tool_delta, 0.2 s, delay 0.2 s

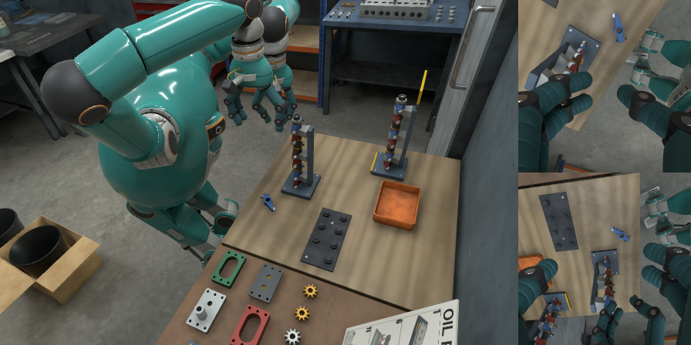R -43 398 599, 1 100 0, -87 1 49, 78, tips 0 -53 145, 12 43 146, -12 43 146. L -5 477 729, -3 100 2, -100 -3 -3, 22, tips 0 20 146, 12 -19 146, -12 -19 147. Base. Camera 780, -7 68 73, 100 10 0

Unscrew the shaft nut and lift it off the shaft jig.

R500500501500500500469t500514500i500482500m500482500 L476468490502501568501t500500500i500501501m500500500
